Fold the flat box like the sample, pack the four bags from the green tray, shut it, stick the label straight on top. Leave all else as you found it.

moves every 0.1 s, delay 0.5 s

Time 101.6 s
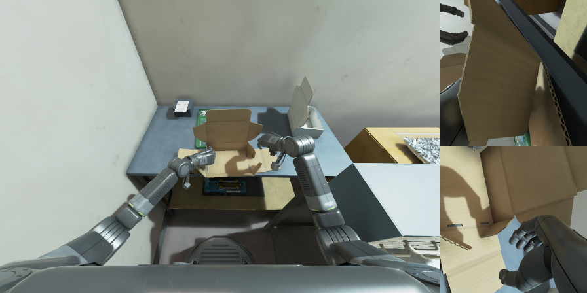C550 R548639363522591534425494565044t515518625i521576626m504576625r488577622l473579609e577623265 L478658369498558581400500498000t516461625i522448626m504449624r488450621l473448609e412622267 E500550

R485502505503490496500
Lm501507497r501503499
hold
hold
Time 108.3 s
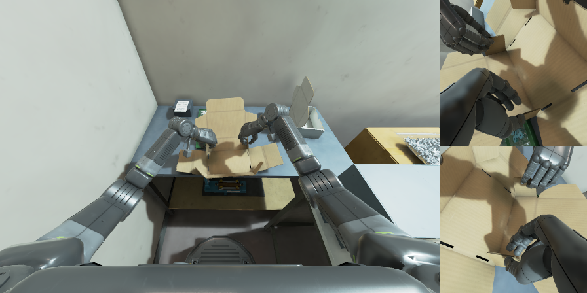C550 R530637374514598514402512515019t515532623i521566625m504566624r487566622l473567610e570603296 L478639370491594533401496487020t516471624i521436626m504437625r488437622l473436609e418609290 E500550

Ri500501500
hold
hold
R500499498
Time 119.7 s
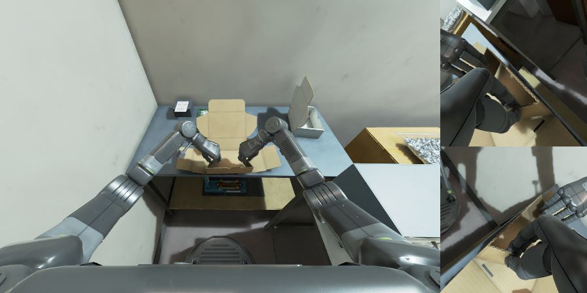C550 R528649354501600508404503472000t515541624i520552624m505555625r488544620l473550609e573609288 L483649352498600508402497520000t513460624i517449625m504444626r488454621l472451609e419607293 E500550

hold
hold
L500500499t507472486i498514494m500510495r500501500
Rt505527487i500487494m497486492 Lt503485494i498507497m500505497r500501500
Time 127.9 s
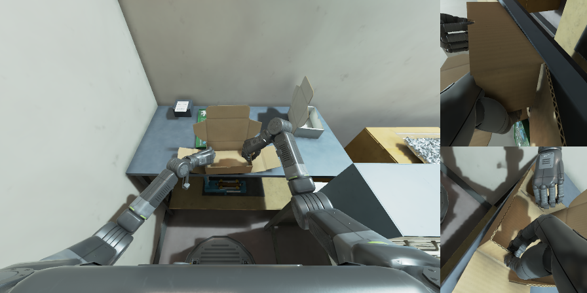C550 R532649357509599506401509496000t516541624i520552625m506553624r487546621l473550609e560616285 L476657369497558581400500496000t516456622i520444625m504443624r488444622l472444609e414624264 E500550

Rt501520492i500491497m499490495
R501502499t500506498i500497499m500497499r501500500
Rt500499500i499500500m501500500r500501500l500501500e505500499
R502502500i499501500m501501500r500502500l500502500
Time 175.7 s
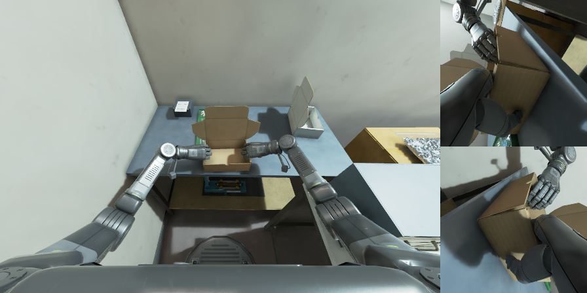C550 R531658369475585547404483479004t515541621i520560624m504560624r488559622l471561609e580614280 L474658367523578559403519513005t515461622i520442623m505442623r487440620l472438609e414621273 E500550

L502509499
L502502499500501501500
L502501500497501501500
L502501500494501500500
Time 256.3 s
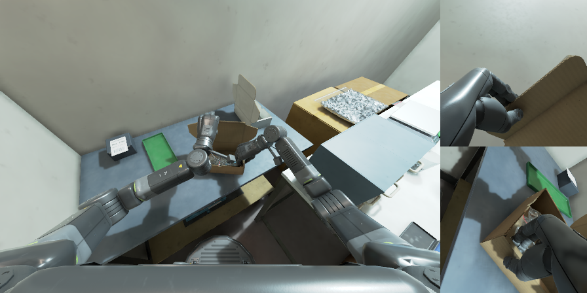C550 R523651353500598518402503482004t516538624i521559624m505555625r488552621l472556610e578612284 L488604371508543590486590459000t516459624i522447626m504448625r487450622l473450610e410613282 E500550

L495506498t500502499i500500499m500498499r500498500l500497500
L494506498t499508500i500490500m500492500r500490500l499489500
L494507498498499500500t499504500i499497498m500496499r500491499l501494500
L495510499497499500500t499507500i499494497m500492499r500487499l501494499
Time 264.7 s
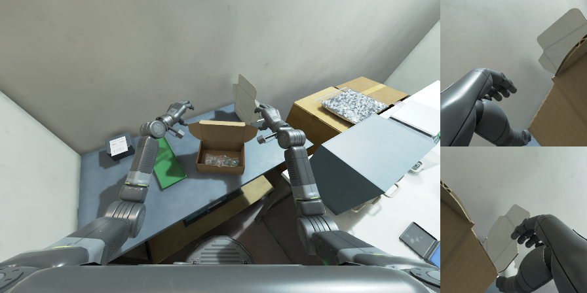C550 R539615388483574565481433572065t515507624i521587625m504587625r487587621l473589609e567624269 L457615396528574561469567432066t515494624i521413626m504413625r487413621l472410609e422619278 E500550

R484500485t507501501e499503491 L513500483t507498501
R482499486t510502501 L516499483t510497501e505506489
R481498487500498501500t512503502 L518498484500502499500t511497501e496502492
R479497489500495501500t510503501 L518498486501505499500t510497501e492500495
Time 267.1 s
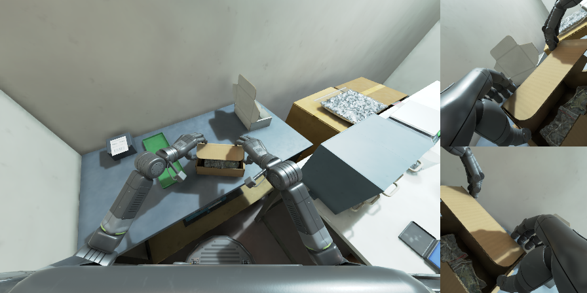C550 R517625344479588543463452580065t515507624i521589625m504587625r487586621l472588609e570630244 L472625348528588539449548428066t515493625i521411626m504414625r487414621l472412609e409626252 E500550

Ri499497500
Li499503500
Ri500497500 Li499504500
R501500501 L501500501
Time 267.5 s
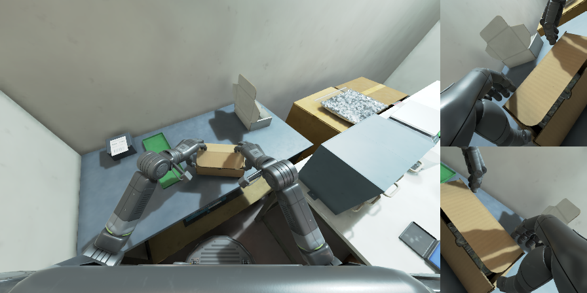C550 R517627341485592535464462585066t515507624i521589626m504587625r487588621l473589609e567631245 L471627345520593532449537423067t515494625i521411626m504413625r487412621l473410609e411627253 E500550

hold
R501500501i500497500
L500500500i500503499
Li500502499
R500500500
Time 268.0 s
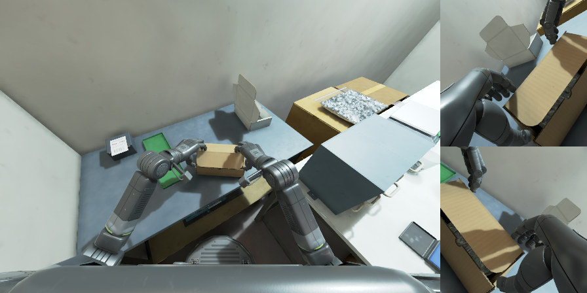C550 R517627341485593535464462585066t515507624i521588625m504587625r487588621l473589609e567631245 L471627345520593532449537423066t515494625i521412626m504413625r487412621l473411609e411627253 E500550

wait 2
R498495501493502497500i500499500e498498519 L495495504498507501500t500502500i500499501m500498500r500498500l500497499e490493513
R496490501487504495500e498494539 L490491509495513503500t500503500i500498501m500497500r500497500l500496499
R494487503484505494500e498490549 L491496520495515505500t500504500i500495501m500496500r500496500l499495498
R494489503484505494500e498486549 L497505530495515505500
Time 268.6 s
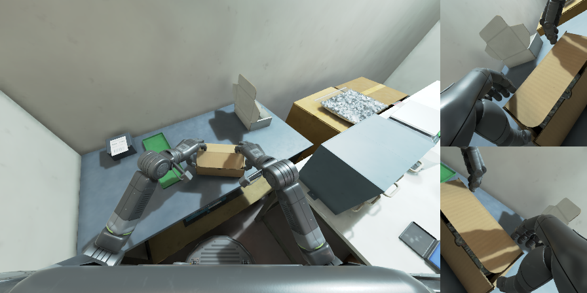C550 R517627341485593535464462585065t515507624i521587625m504587625r487588621l473589609e567631245 L471627345520593532449537423066t515494625i521414625m504413625r487412621l473411609e412627253 E500550

R490490503485507495500e493485545 L504512538495515505500t500503500i500496500m500497500r500497500l500497499
R484493504487509496500r500498500l500499500e487485541 L508516542496515505500t500504500i500496500m500496500r500496500l500498499
R474497506490512498500t501505500i500497500m500499500l500496500e482485538 L511519544496515506500l500498499
R466501508492515499500t501508500i500496500m500498500r500494500l500497500e480484535 L511520543496515506500t500503500i500497500m500497500r500497500l500498499
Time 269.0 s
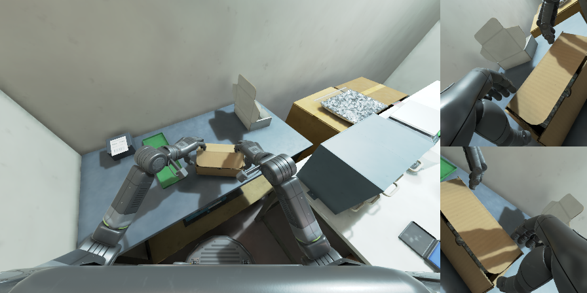C550 R516625341490597524466474590065t515507624i521586625m504587625r487588621l473589609e566628258 L469625347521595525439533428070t515496625i521412625m504411625r487410621l473409608e406622263 E500550

R462502509494516499500l499498499e476482534 L509520539497513505500
R463503509495516499500t500506500i500496500m500496500r500494500l499499498e475481531 L507522532498511504500
R467503507497514499500t500497500i501500500m500498500r500501500l500499499e477484525 L505525520499507502500
R473504505500512500500t499497500m500498500r500501500l500504499e482488516 L502525507500503501500
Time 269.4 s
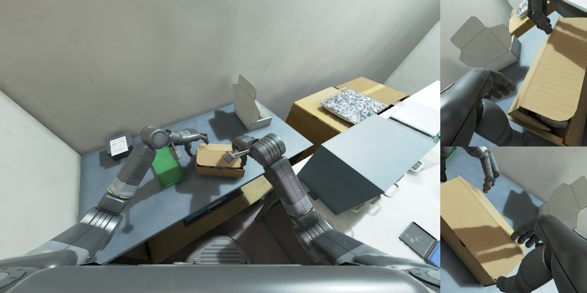C550 R511622342498600505475495597065t515507624i521586625m504587625r487587621l473587610e562622275 L470632363518597514422523441079t515500625i521406626m504406625r487406622l472406607e410614281 E500550

R484506501507507501500i500499500m500498500l500503500e495497503 L500521497
R494507497512503501500i500498500 L500514494
R500506496510500500500m500497500 L501507495
L501501497
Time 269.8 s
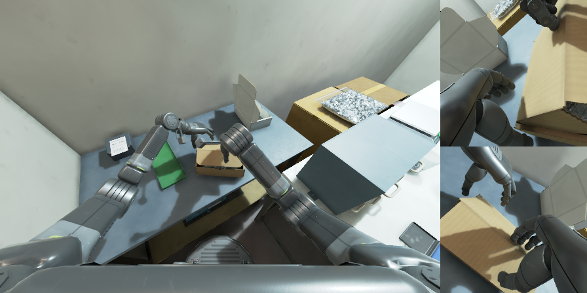C550 R496623345500600496498504600053t515515624i520582625m504584625r487581621l473581610e552615287 L474641377513599507412515456083t515503625i521404626m504404625r487404622l473405607e420605295 E500550

hold
R501500500m500498500
Rt501501500i500499500m500498500
hold
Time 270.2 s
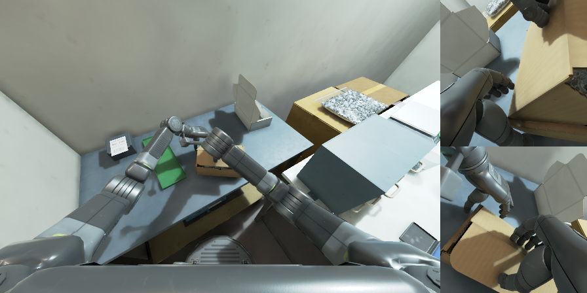C550 R490626346500600507508493599056t515512624i521582625m504583625r487582621l473584609e552615287 L474649377513599506411514457083t515503625i521404626m504404625r487404622l473405607e421607293 E500550

hold
hold
L501498498
hold
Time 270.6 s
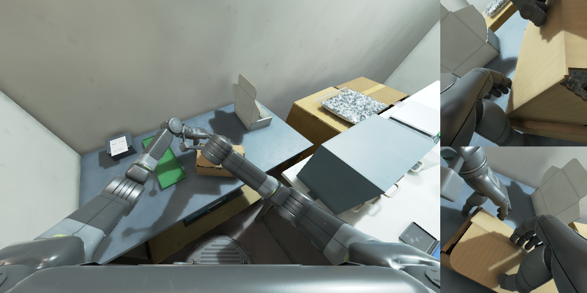C550 R490626347500600509507491599055t515511624i521581625m504582625r487582621l473584610e552615287 L474649377513599507411514457083t515503625i521404626m504404625r487404622l473405607e421607293 E500550

hold
Rt500502500
hold
R501503500504500501500t500501500i500501500m500499500r500501500
R501508503511500501500
R502512506515500500500t500503500i500498500r500496500l500496500
R501512508515500500500t500508500i500496500m500498500r500493500l500494500
R501510509511499501500i500496500
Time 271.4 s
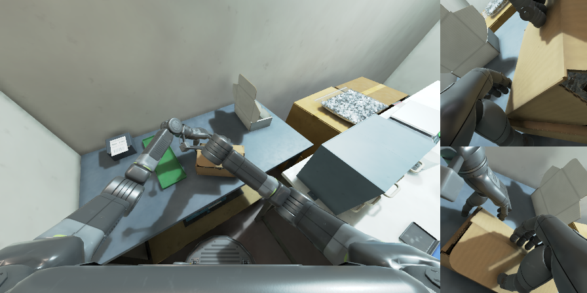C550 R490626347500600509507491599055t515511624i521581625m504582625r487582621l473584610e552615287 L474649377513599507411514457083t515503625i521404626m504404625r487404622l473405607e421607293 E500550

R501508510508499501500t500508500i500497500m500498500l500497500
R502507508506500500500t501507499i500497500m500497500r500497500l500497500
R502506504505500500500i500496500r500499500
R501507499506500501500i500497500
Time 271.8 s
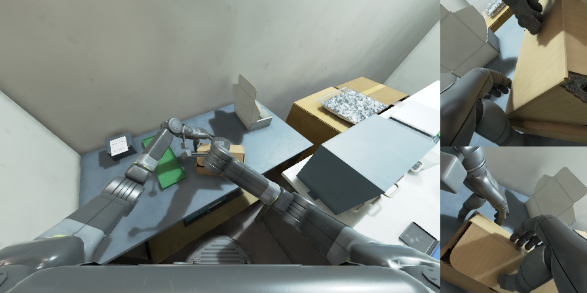C550 R490630350500597526507474596053t515512624i521580625m504581625r487579621l473581610e557618283 L474649377513599507411514457083t515503625i521404626m504404625r487404622l473405607e421607293 E500550

R500510493508500501500r500499500
R500511489t500502500i500499500
R500510487500500500500t501500500i500501500r500499500e504503494
R500508488493500500500t500501500i500499500m500499500r500499500 L500499499i501501499
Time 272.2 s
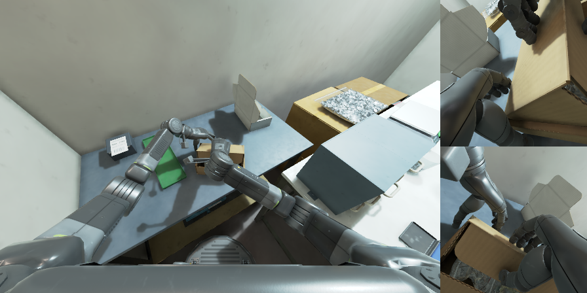C550 R490632353499594534506466594046t515517624i521577625m504578625r487575621l473577610e558619281 L474649377513599507411514457084t515503625i521404626m504404625r487404622l473405607e421607293 E500550

R502505492486501499500
R502503494482501499500t500503500i500498500r500499500l500501500
R503502496480501499500
R503504497480500500500t500500499i500500499m500498499r500501500l500502500 L500495500t500499500i500500501l500499500
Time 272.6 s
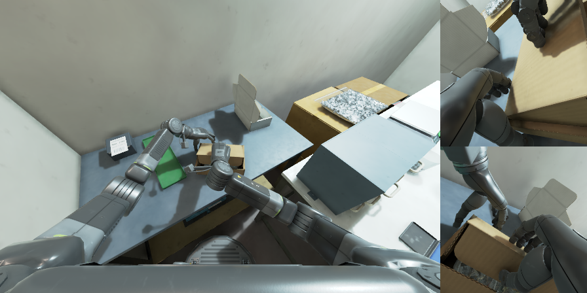C550 R490636350498592540506460591049t515515624i521578625m504580626r487576622l473576610e561621277 L474649377513599507411514457084t515503625i521404626m504404625r487404622l473405607e421607293 E500550

R502507497480500500500t500499500i500501500 L498487502500498500500
R502510497482500499500t500498500i500503500m500499499r500503500l500503500 L493473502501494498500t500497500i500505501m500505500r500505500l500503501
R501510497486500499500l500502500 L486460498503489495500t500497500l500503501
R501507498492500500500t500499500 L485462495503489495500t500497500l500502501
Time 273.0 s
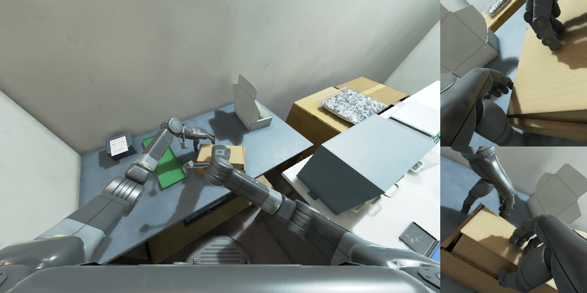C550 R491638346500598519507481598049t515516624i521578626m504581626r487575622l473577610e558620280 L474649377513599507411514457083t515503625i521405625m504404625r487404622l473405607e421607293 E500550

R500504498 L492480495502493497500t500501500i500498500m499500500
R501502498499500500500m500501501 L499494498t500495500i499501500m500502500
Ri500498500 Lt500500499i500500499m500501500
Ri500497500 Lt500498500i499500500
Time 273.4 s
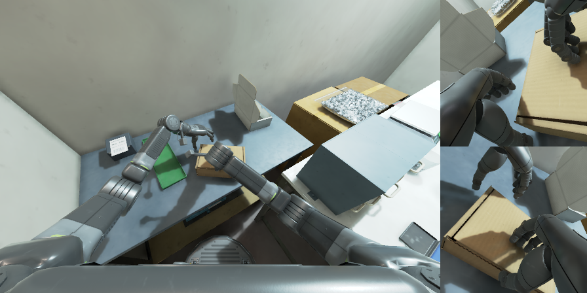C550 R491642345500600494506506600051t515515624i521581625m504580625r487578622l473580610e553618283 L471639378515598510415518450077t515500625i521409626m504408625r487407621l473407607e416607291 E500550

Lt500490500i500505500m500503500
Ri500497500 Lt500499500i500501500m500499500
R502496499t500501500i500495500m500499500r500499500l500499500 L492499498502497500500t500501500i500499500m500501500r500502500l500502501
R504483501499499500500e503494509 L475501498507491499500t500504500i500499500
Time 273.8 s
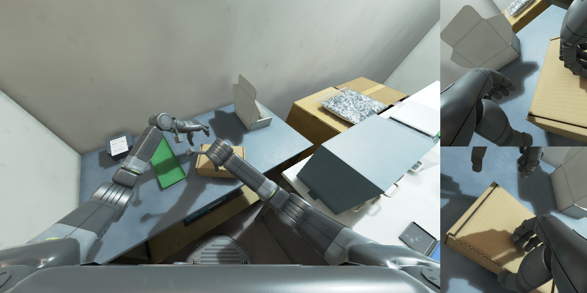C550 R491643345500600491506509599052t515514624i521582625m504581625r487578622l473580610e553618283 L469634377517598512419521445072t515497625i521409626m504410625r487409622l473407608e414608290 E500550

R508477506500497501500i500499500m499500500l499500500 L462503497510487498500t500499500i500501500r500503500l500503501
R512483509501495501500t500505500i500499500m500498500l500501500 L458503496511485497500t501490500i500505500m500502500
R514492510501494501500t500502500i500498500r500498500l500499500 L458503497512484497500t500497500i500503500m500504500r500504500l500503501
R515495512502494501500t500503500i500498500l500498500e518494505 L459503497512484498500t500499500i500501500m500502500r500503500
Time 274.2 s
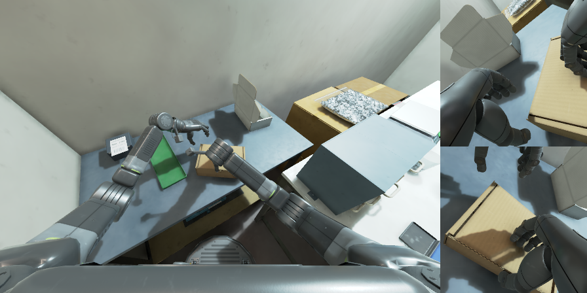C550 R492642344500600491506509599051t515514624i521580625m504581625r487578622l473580610e553618283 L468634377517598513420522444069t515494625i521410626m504410625r487409622l473407608e413609288 E500550

R515495512502494502500t501510499i500494500m500497500r500496500l500495500e520492506 L460504497511485498500t500492500i500505500m500504500r500504500l500504500
R516495511501494502500t500504500i500496500m500495500l500498500 L460503497511485498500t500499500i500503500
R516495511501494502500t500503500i500496500m500495500r500495500l500496500 L460504496511484498500t500495500i500503500r500503500l500503499e499512468
R515496511501494501500t499501501i500497500m500495500l500497500 L461504494511484498500t500502500m500502500l500500499e503513468
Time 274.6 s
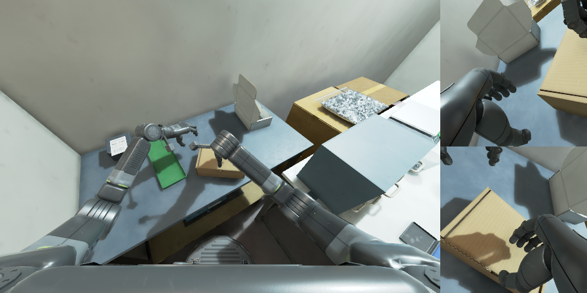C550 R496636348500600491500509600045t515517624i521577625m504579625r487577622l473579610e557615286 L451636377516594532434534433061t515489625i521413626m504413625r487412621l472411609e405615275 E500550

R515496511501494501500i500496501m500495500r500495500l500496500 L463503492511485498500t500500499m500501500r500504500l500503500e506512470
R516496511501494502500t500503500i500496500m500495500l500496500 L463503491511484498500t500492499i500505500m500503500r500503500
R516495511501495502500t500504500i500495500m500495500r500495500l500496500 L464503490511484498500t500497500m500505500r500504500l500504500
R516496511501495501500t500505500m500495500l500496500 L465504489511484498500t500501500i500501500m500501500l500502500
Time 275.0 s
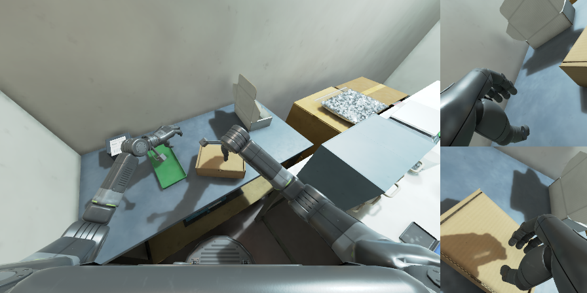C550 R502634353498600493491507599035t516523624i521572625m504574625r487573622l473575610e565613288 L433637377510587549451547426055t515487625i521417626m504417625r488416622l473415609e401619261 E500550

R515495511502494501500i500495500m500495500r500495500l500495500 L465504488511484497500t500494499i500503499m500503499r500503500l500503500
R515495511502494502500t500504500m500496500l500496500 L465504486510484497500t500499500i500503500m500503500
R515495511501494502500t500504500i500495500m500495500r500495500l500495500 L466503484510484497500t500498500i500502500m500501500r500503500l500503500
R516496511501494501500t500504500 L468503483510483498500t500491499i500506500m500503500
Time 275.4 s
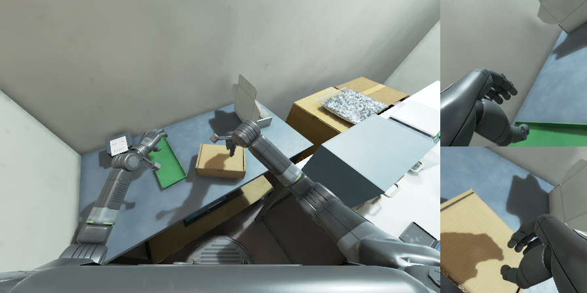C550 R508633358497600494483506598027t515525624i521567625m504568625r487568622l473570610e570611289 L417639374500577563470560426047t515482624i521421626m504420625r488420622l473418609e404624249 E500550

R512497508501495501500t500504499i500498499m500499499 L468504482510483498500t500498500i500504500m500504500r500504500l500503500
R507498504t501510497i500494498m500497499 L468504481510483497500t500496500m500502500
Rt500501500i500499500m500499500 L468504481510484497500t501491498i500506499m500504499r500504500l500504500
Rt500504499i500498500m500498500 L468504481509484497500t500500501i500502500m500504500
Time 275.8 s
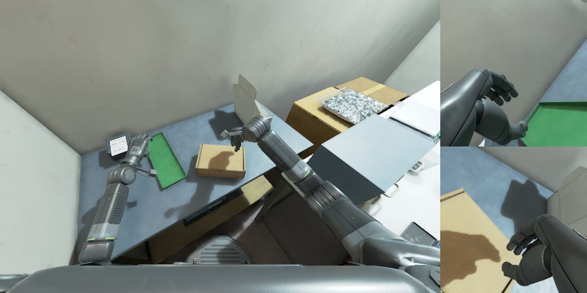C550 R514632363495600495474504597016t515531624i521562625m504562625r487562622l472565610e575608289 L402640369488567573490572431043t515481624i521423625m504423625r488423622l473422609e411628240 E500550

Rt500507498i500497499m500498499 L468503482509483497500t500497500i500503500m500502500r500503500l500504500
Rt499497501i500502500m500501500 L469504482510483497500t499504501
Ri500503501 L476503486508487498500t500499500m500501500
L488501493t500492498i500504499m500503499
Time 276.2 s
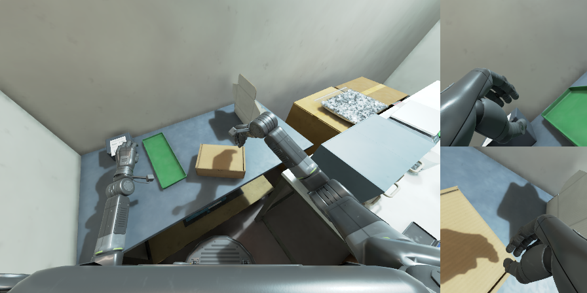C550 R517631366494600496470503595005t516538623i521557624m504559625r487560622l472563610e577607290 L387642362473558577508581442032t515474624i521428625m504426625r488427622l472425609e420631235 E500550

L497498498501498500500t500501500i501500500m500499500
L500498500i500499500m500502500
Lm500501501
hold
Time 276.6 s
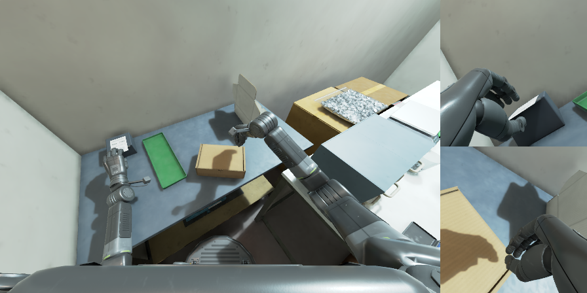C550 R517631366495600496470502595007t515537624i521558625m504559625r487560622l472563610e577607290 L374643355458549576523587457029t515474624i521431625m504428625r488430622l472429609e427632235 E500550

hold
L501499500
R500499498 L501499501
hold
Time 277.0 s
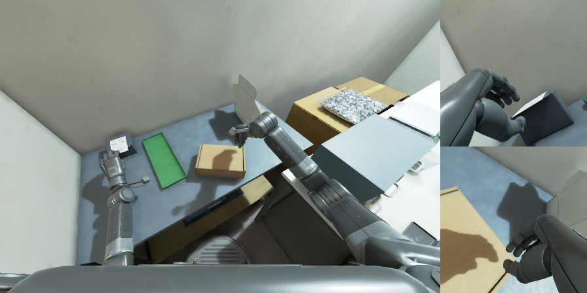C550 R517631366495600496470503595010t514534624i521559625m504559625r487560622l472563610e577607290 L373643354457548576524588458028t515474624i521431625m504430625r488430622l472429609e428632236 E500550

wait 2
L496500506501500500500t500498500m500501500r500501500
L492502514t500494499i500502500m500502499r500502500l500501500
L490502518501500501500t500499500i500499500m500501500
L490503518502500501500t500496500i500502500m500502500l500502500
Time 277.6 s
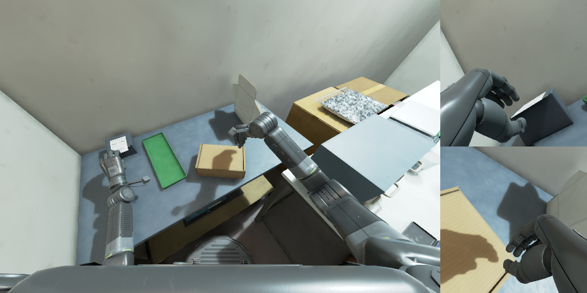C550 R516631365495600496470502595010t514534624i521559625m504560625r487560622l472563610e577607289 L373643355457548576524587458029t515475624i521431625m504431625r488430622l472429609e428632236 E500550

L490502517t500502500m500501500
L490502515t500499500
L494500509501500500500t500502500
L498499503
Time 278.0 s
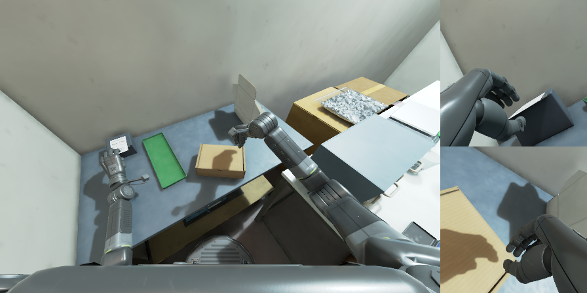C550 R516631365495600496470502595010t514534624i521559625m504560625r487560622l472563610e577607289 L371644360456547577523588459024t515471624i521432625m504432625r488432622l472429609e424631241 E500550

hold
R501498499 Lt500499500i500502500m500502500r500503500l500503500
Lt500497500i500504500m500504500r500505500l500505500
L501499499m500504500r500505500l500505500
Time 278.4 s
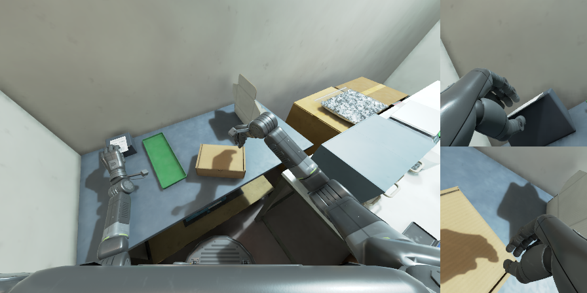C550 R516631365495600496470503595010t514534624i521559625m504560625r487560622l472563610e577607289 L367645366456546577523589461023t515472624i521433625m504433625r488432621l472431609e419630247 E500550

Lt500497500i500504500m500504500r500505500l500505500
Lt500497500i500504500m500504500r500505500l500505500
Li500504500m500504500r500505500l500505500
Lt500497500i500504500m500504500r500505500l500505500
Lt500497500i500504500m500505500r500505500l501505500
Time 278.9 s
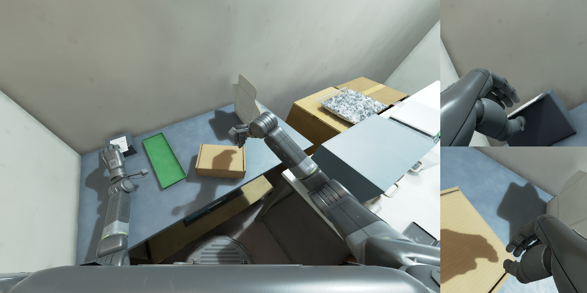C550 R516631365495600496470503595010t514534624i521559625m504560625r487560622l472563610e577607289 L367645366456545578523589461020t515471624i521436625m504436625r488436622l472434609e419630248 E500550

Lt500497500i500504500m500505500r500505500l501505500
Lt500497500i500504500m500505500r500505500l500504500
Lt500497500i500505500m500505500
Lt500497500i500505500m499500500
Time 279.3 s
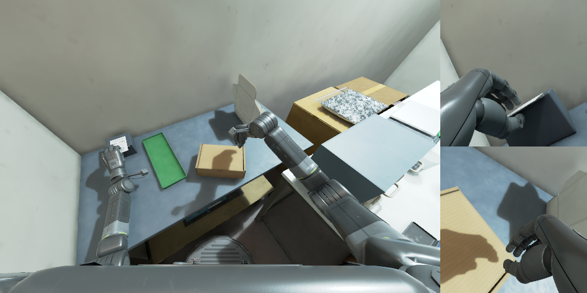C550 R516631365495600496470503595010t514534624i521559625m504560625r487560622l472563610e577607289 L367645366456545578523589461012t515468624i521441625m504441625r488442622l472441609e419630247 E500550

Lt500500501i500503500m500501500l500501500
Lt500495499i500502499m500502499r500504500l500503500
Lt501490496i500504497m501504498
Lt501486495i500506497m500505498r500503499
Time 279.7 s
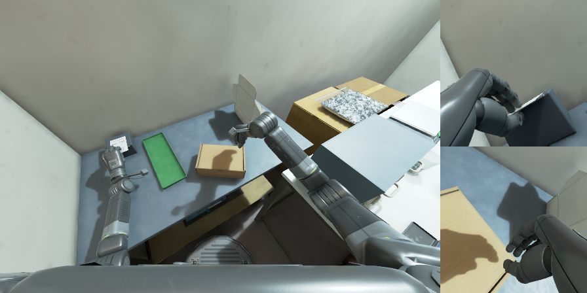C550 R516631365495600496470503595010t514534624i521559625m504560625r487560622l472563610e577607289 L367645366456545578523589461003t515464624i521445625m504446625r488448622l472446609e419630248 E500550

Lr501504498
Li499507498m500505498r501505498l501502500
Lr501504498
hold
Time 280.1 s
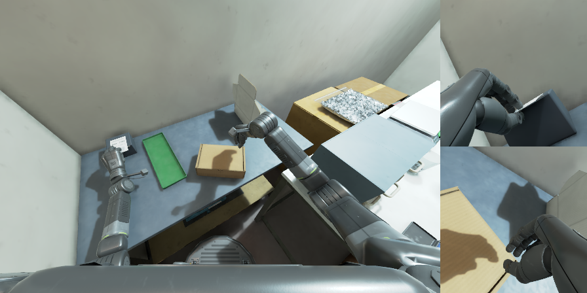C550 R516631366495600496470503595010t514534624i521559625m504560625r487560622l472563610e577607289 L367645366456545578523589461002t515464625i521447626m504447626r487449622l472448609e419630248 E500550

Lt501488496r501504498
hold
L501498498
L503493495
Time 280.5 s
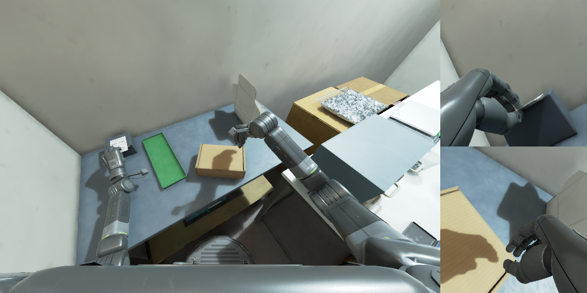C550 R516631366494600496470503595010t514534624i521559625m504560625r487560622l472563610e577607289 L367645366456545578522589461000t515461624i521448625m504448625r487450622l472451609e419630248 E500550

L506487490
L511482484
L514473486i500508497m501504498
L517463494500502500500
